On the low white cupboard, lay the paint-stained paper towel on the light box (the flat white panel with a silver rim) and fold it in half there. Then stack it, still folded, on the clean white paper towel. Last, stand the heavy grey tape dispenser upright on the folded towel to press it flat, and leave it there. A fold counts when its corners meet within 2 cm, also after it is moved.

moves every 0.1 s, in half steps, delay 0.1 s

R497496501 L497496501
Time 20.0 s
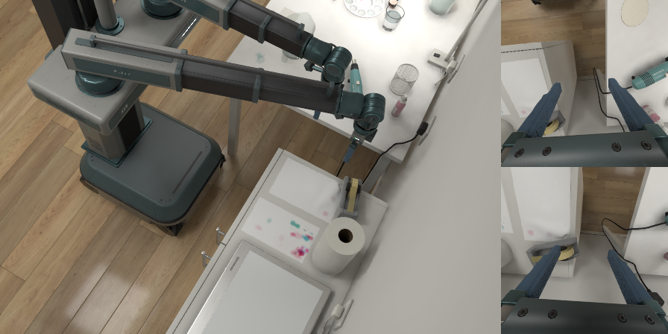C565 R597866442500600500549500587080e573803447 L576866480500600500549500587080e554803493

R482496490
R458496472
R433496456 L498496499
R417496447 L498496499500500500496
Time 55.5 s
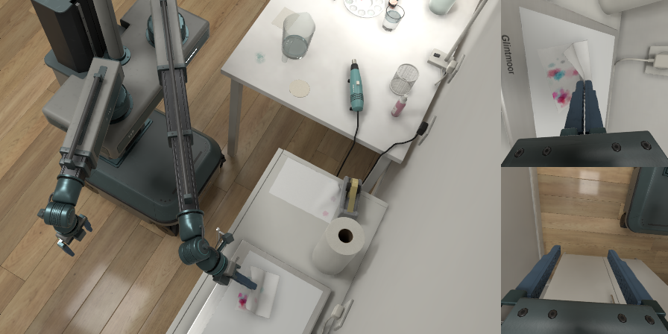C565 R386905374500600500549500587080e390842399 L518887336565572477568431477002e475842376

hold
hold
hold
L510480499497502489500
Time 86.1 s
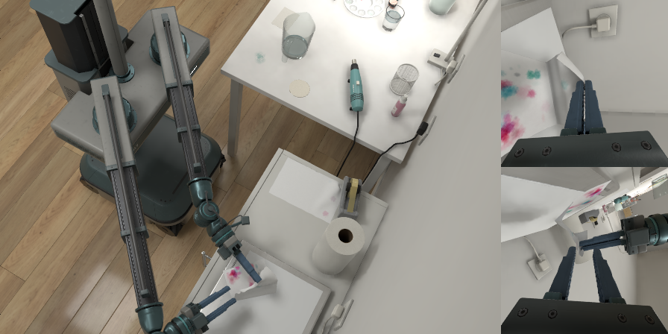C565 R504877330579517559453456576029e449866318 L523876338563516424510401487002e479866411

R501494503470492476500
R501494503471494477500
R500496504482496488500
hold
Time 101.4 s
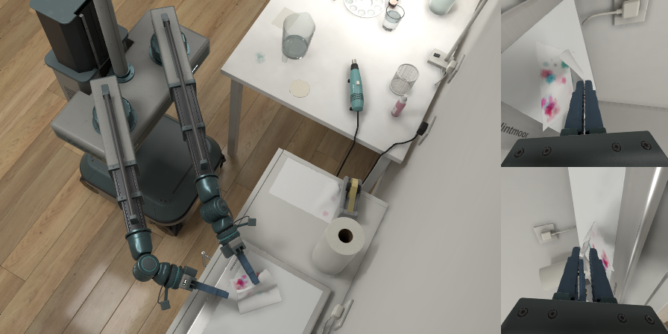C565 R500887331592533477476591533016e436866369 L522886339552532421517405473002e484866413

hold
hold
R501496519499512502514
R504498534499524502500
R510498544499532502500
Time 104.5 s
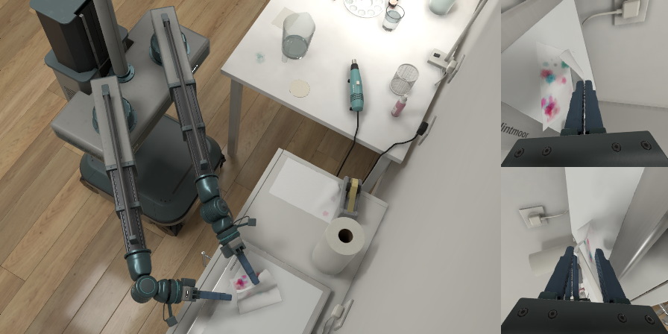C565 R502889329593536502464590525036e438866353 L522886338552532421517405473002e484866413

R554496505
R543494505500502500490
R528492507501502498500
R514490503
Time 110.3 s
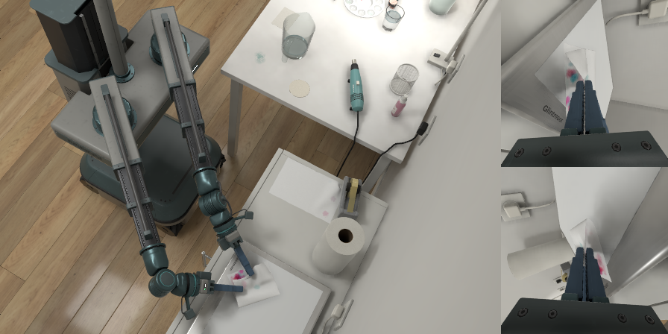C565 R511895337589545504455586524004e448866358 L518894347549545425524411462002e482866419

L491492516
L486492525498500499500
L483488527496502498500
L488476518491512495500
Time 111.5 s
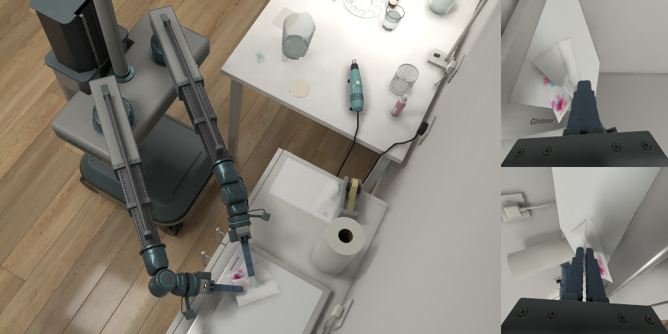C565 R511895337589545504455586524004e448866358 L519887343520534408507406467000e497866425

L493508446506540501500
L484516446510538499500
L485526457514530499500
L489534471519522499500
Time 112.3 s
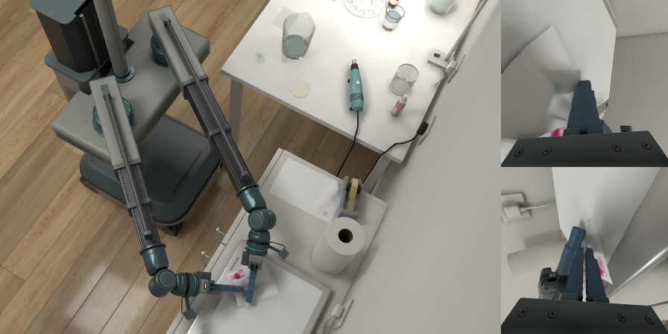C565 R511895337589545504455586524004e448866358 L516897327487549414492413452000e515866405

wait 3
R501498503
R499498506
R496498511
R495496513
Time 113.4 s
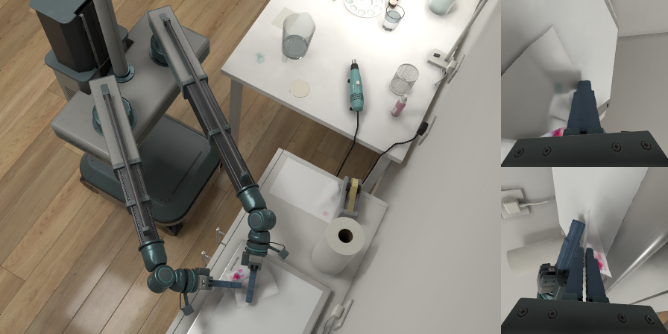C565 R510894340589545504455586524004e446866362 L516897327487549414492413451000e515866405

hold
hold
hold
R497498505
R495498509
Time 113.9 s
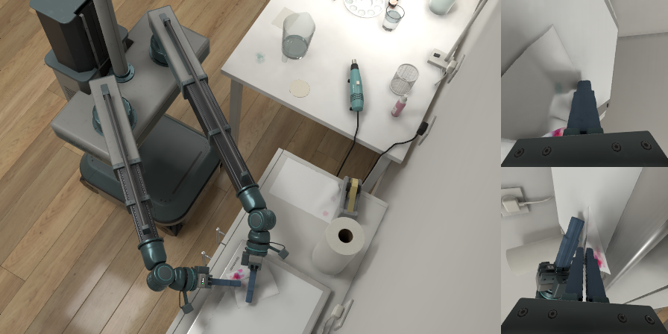C565 R510894341589545504455586524004e446866362 L516897327487549414492413451000e515866405

R495498513
R495498513
hold
hold
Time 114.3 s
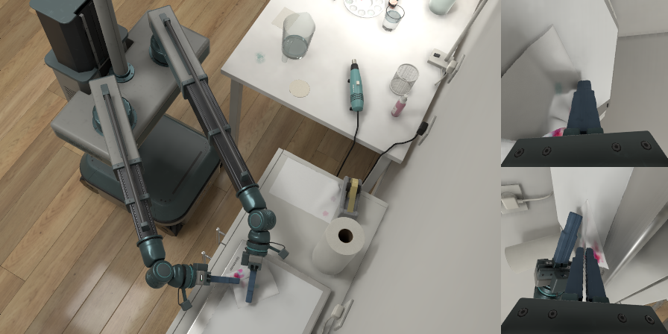C565 R509894343589545504455586524004e445866364 L516897327487549414492413451000e515866405

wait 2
R499496506
R497496510
R495498513
R496498511500500500495
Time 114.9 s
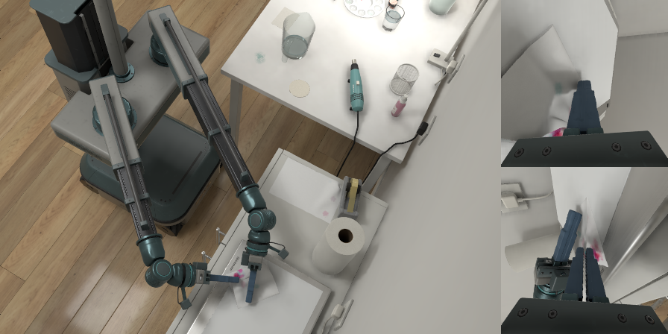C565 R508894344589545504455586524004e445866365 L516897327487549414492413451000e515866405

hold
hold
hold
hold
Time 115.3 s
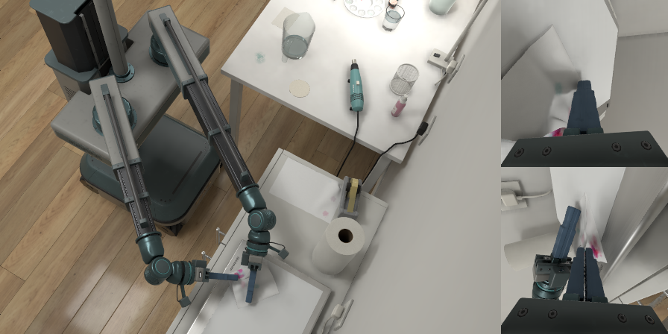C565 R508894345589545504455586524002e444866366 L516897327487549414492413451000e515866405

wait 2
R495498504
R491498509
R490498510
R490500510
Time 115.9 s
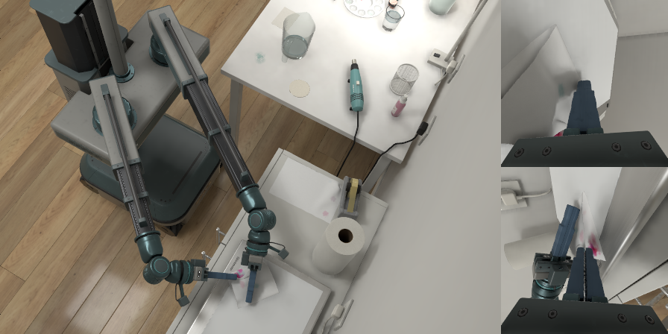C565 R507894346589545504455586524002e443866367 L516897327487549414492413451000e515866405

R491500509
R491498509
R491498509
hold
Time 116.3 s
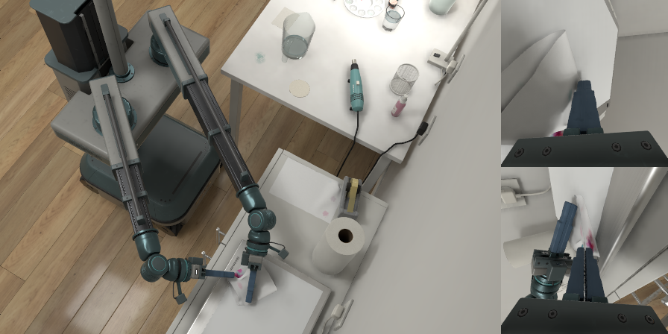C565 R505894347589545504455586524002e442866369 L516897327487549414492413451000e515866405

R495500504
hold
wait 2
R499498502
R503498499
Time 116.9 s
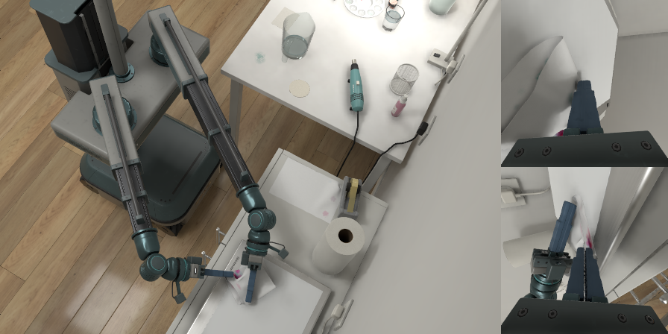C565 R504894348589545504455586524002e441866369 L516897328486549414492413451000e515866405

R504498497
R504498497
hold
hold
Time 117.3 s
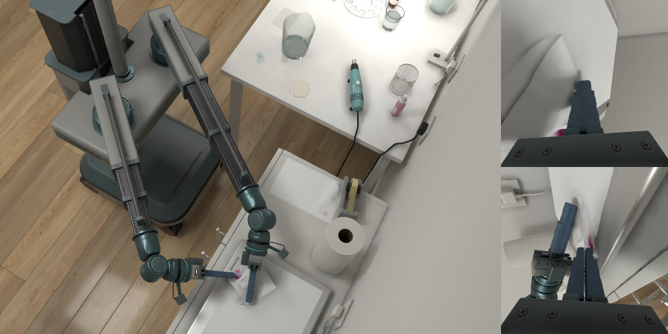C565 R505894347589545504455586524002e442866368 L516897328487549414492413451000e515866405

R500500500 L500502500
hold
R500498500500500500500 L500500500
R499498502 L499486502493500501500
L500468504486500501510
L499450518477494504506
L500442534473488503509
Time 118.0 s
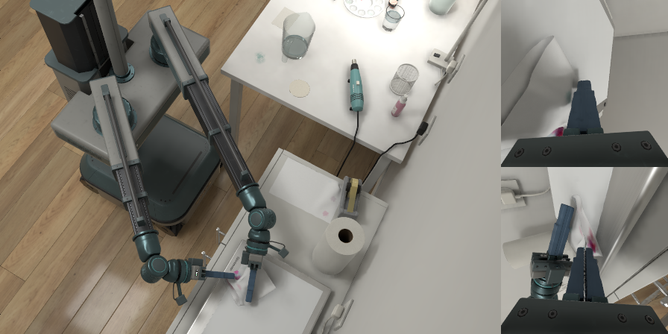C565 R505895347589545504455586524002e442866368 L516893328486543411493410458000e514866409

L500446555477478501500
L499458568481472501508
L493472579488468500500
L492486580496466500510
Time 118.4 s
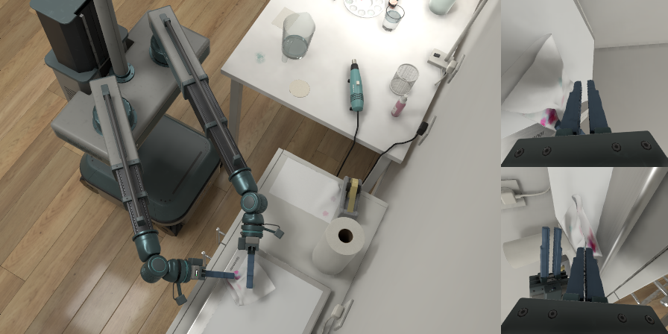C565 R505895347589545504455586524002e442866368 L516885337498530405499405470016e508866421

L490496577500466500500
L489500574502468501504
L488506567504470500500
L490510560506470501500
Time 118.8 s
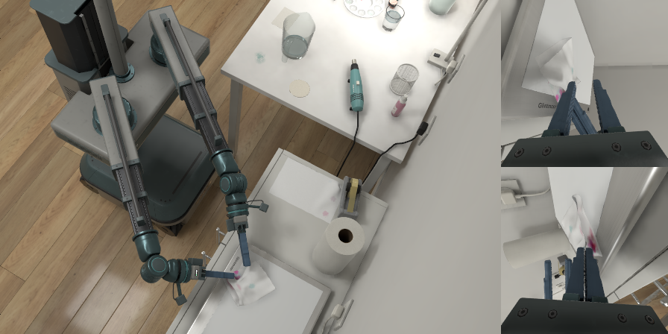C565 R505895347589545504455586524002e442866368 L514884355523529407507404472030e490866438

L492514548508474502500
L493516537509478505500
L498514524507484504500
hold
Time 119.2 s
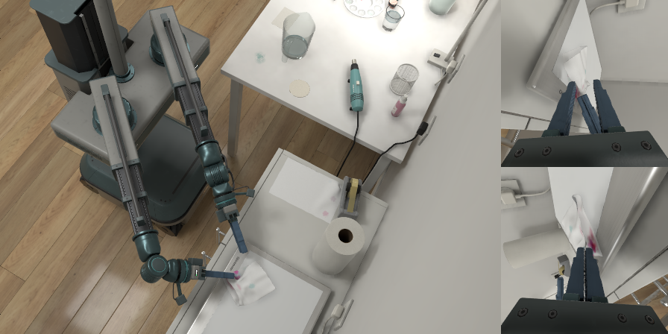C565 R505895347589545504455586524002e442866368 L512888364538535414514406468030e481866442

hold
hold
L501496498500498500471
L510498482500496500500
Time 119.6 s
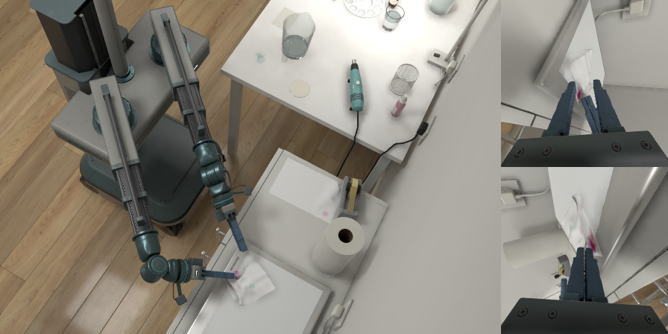C565 R505895347589545504455586524002e442866368 L513888364540535415515407468030e481866441

L519500465502492501500
L530506450504488502500
L531512448507488504500
L521522461511490506500
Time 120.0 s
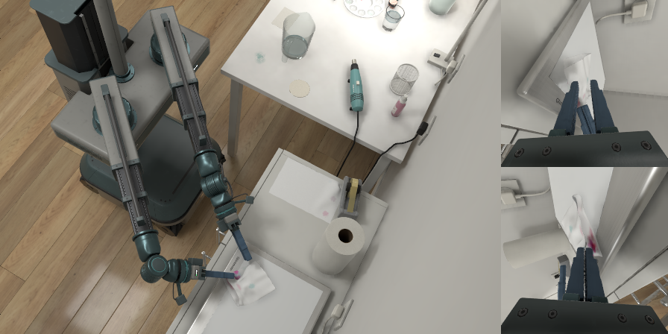C565 R505895347589545504455586524002e442866368 L518890354545539419519408466005e483866430

L511530481514494508500
L505530496514496508500
L501526503512498507500
L498514504507500504500
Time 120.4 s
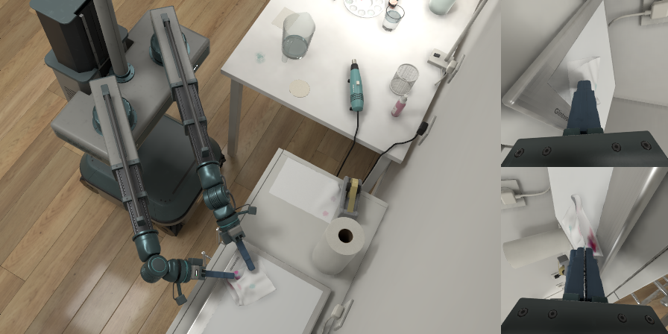C565 R505895347589545504455586524002e442866368 L519896351545548425524412459000e484866424

R499496502500498500500
R494498499502490501500
R488498498504482502500
R482498499504478500500
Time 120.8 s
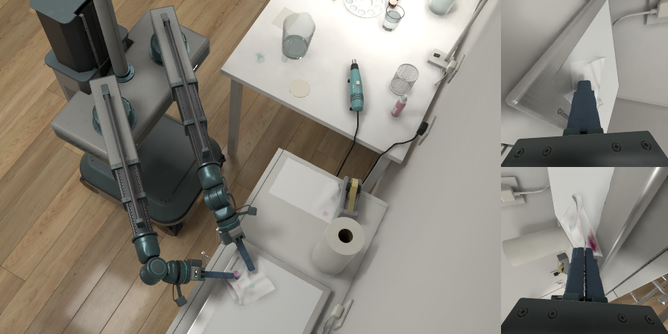C565 R504894347589546509454586522002e441866366 L519897352545549425525413457000e485866423

R482498499504478502500
R484498500504478502500
R485498499504478502500
R482498499504478502500
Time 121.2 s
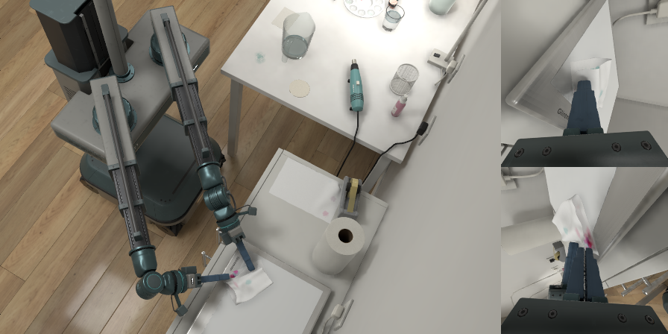C565 R500895346585546526450585517002e440866354 L519897352545549425525413458000e485866423

R482498499504480502500
R489498499502488501500
hold
hold
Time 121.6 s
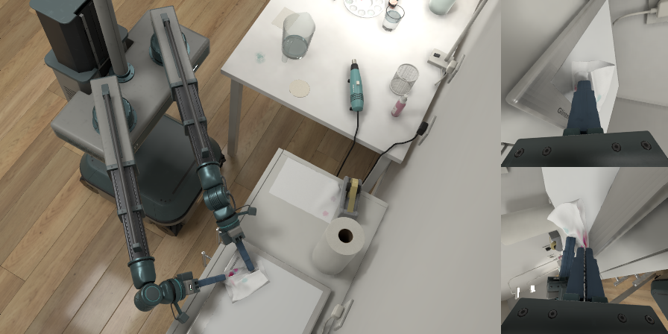C565 R498895346582546534448584513002e440866349 L519897352545549425525413458000e484866423

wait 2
R503498504
R504498505 L503500504
L501486503495500497500
L500468504486500492500
R501498503 L499446506477500487500
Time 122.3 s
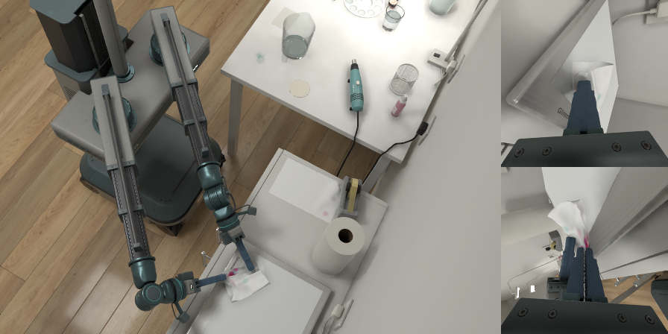C565 R499895346582546534448584513002e441866349 L519896352545548425524412459000e484866424

L498436508475500484500
R501496503 L497452505482500488500
hold
hold
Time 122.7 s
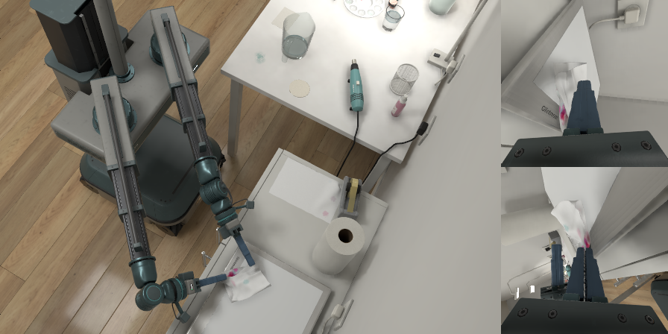C565 R499895346582546534448584513002e441866349 L519886353549532419516405472000e482866428

hold
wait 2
L513496468500506500500
L529496436500512500500
L538508418505516503500
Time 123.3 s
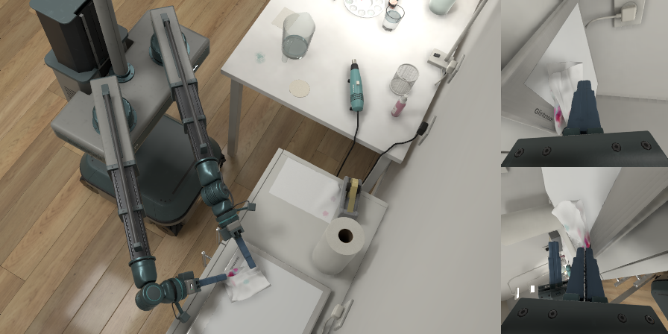C565 R499895346582546534448584513002e441866349 L520886348546531417515405472000e483866427

L531520428511518506500
L519528449514514508500
L511530472516508509500
L506528485515504506500
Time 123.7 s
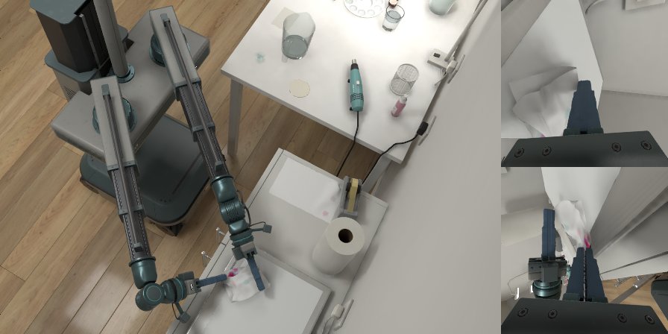C565 R499895346582546534448584513002e441866349 L526891334537539416515408464000e495866413

L507524488513502505500
L505518491509500505500
L502512496507498504500
hold
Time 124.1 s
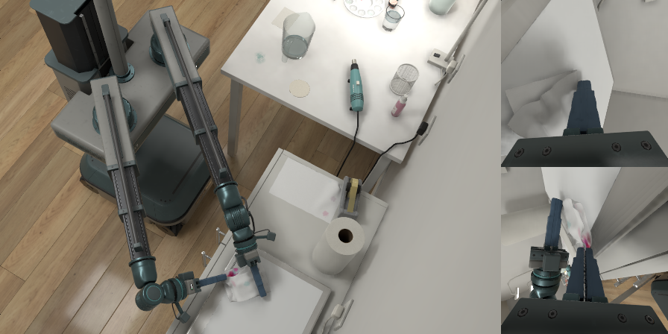C565 R499895346582546534448584513002e441866349 L528896332534548419519412456000e498866407

L499498502
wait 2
R500484504503502495500
R500472509504506489500
R501476519501512489500
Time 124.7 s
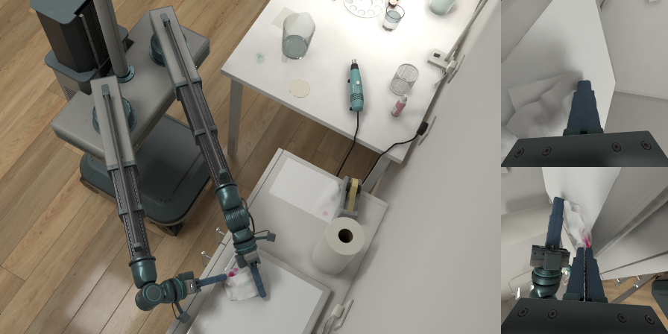C565 R499894346583544534449585514002e441866349 L528897332534549420519413455000e498866406

R505488528498516495500
R508504527494512503500
R505518516492506510500
R502524505493502512500
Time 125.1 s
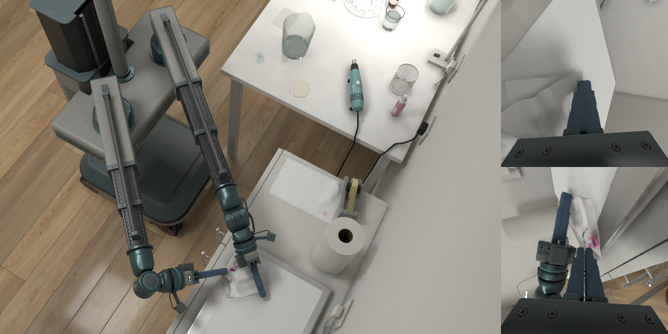C565 R500892350587541526453587518002e439866359 L528897332534549420519413455000e498866406

R501522503495500513500 L499494502500502500500
R501512503 L498482504493506496500
L494468506487512495500
L487464507485520494500
